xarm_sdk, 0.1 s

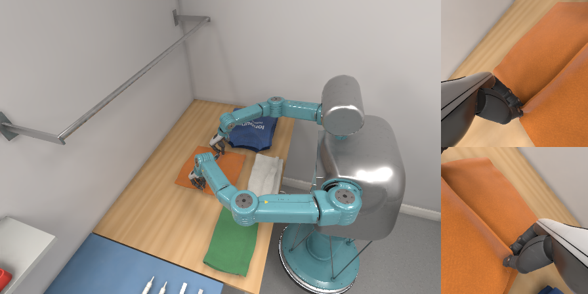R 648 -119 813, -28 -3 -96, 96 8 -28, 0, tips 17 36 125, 21 49 125, 5 48 124. L 662 125 814, -28 2 -96, -95 9 28, 0, tips 14 -43 124, 22 -49 125, 5 -47 124. Base. Camera 309 720 1730, 27 -67 -69, -95 -32 -6
right.set_servo_cartesian([647.6, -118.8, 812.7, -163.5, 0.3, 95.0])
right.set_gripper_position(0)
right.move_thumb(16.5, 36.0, 125.0)
right.move_index(21.3, 49.1, 125.3)
right.move_middle(4.9, 47.8, 124.4)
left.set_servo_cartesian([662.3, 124.6, 813.8, 163.5, -0.1, -95.3])
left.set_gripper_position(0)
left.move_thumb(14.2, -42.6, 123.7)
left.move_index(21.8, -49.5, 125.4)
left.move_middle(4.7, -47.3, 124.1)
base.move(0.0, 0.0, 0.0)

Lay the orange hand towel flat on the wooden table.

right.set_servo_cartesian([639.7, -123.7, 822.7, -164.0, 0.3, 95.0])
right.move_thumb(20.5, 75.3, 104.0)
right.move_index(17.7, 23.8, 111.5)
right.move_middle(4.9, 37.5, 117.6)
left.set_servo_cartesian([656.4, 119.6, 823.8, 164.0, 0.0, -95.3])
left.move_thumb(20.3, -78.4, 102.5)
left.move_index(17.6, -23.2, 110.6)
left.move_middle(5.0, -36.1, 117.3)
base.move(-0.1, 0.0, 0.0)
